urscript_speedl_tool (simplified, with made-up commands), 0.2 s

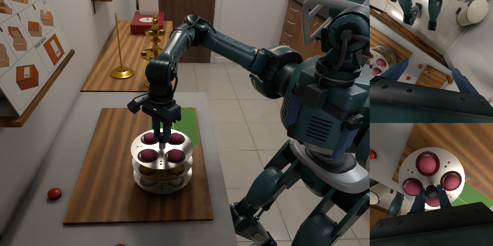R -55 528 670, 0 100 0, -76 0 65, 29. L 264 338 444, 0 100 0, 44 0 -90, 110. Base. Camera 729, 2 58 81, 100 -3 0

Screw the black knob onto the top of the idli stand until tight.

right: speedl(in_tool([-0.001, 0.003, 0.000, 0.00, 0.00, 2.05]), a=5)
right: rq_move(255)
left: speedl(in_tool([0.000, 0.000, 0.000, 0.00, 0.00, 0.00]), a=5)
left: rq_move(0)
set_base([0.000, 0.000, 0.00])
